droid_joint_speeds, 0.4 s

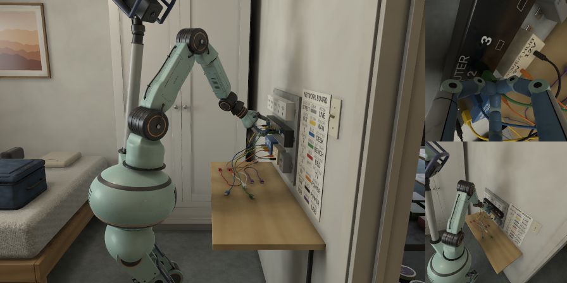R joints -27 22 116 -105 33 -43, 566 156 1030, 76 -17 -62, -59 22 -78, 0, tips 0 -7 132, 8 2 133, -7 3 134. Torso joints 285. Base. Camera -144 -1226 1344, 29 93 -23, 96 -29 1

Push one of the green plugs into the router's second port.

[0.00, 0.00, 0.00, 0.00, 0.00, 0.00, 1.00, 0.000, -0.033, 0.021, 0.039, 0.022, 0.034, -0.042, 0.023, 0.036, 0.000, 0.000, 0.000, 0.000]
